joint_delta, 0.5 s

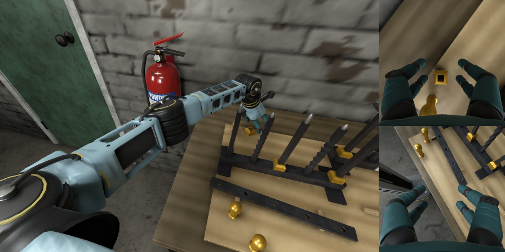R joints 6 142 -26 126 -3 50 169, 358 -286 194, 12 56 -82, 98 -21 0, 59, tips 18 -38 131, 19 37 131, -19 38 131, -19 -38 131. L joints 77 9 -69 34 -106 63 -106, 713 101 68, 36 -27 -89, -59 -80 0, 58, tips 18 37 131, 19 -37 131, -19 -37 131, -19 37 131. Torso joints 761. Base. Head 34 44. Camera 123 44 552, 60 40 -69, 55 -83 0

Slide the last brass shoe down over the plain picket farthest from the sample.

R500500500500500500500501t500500500i500500500m500501500r500500500 L496502501497503497489498t500496500i500504500m500504500r500496500 B500500500
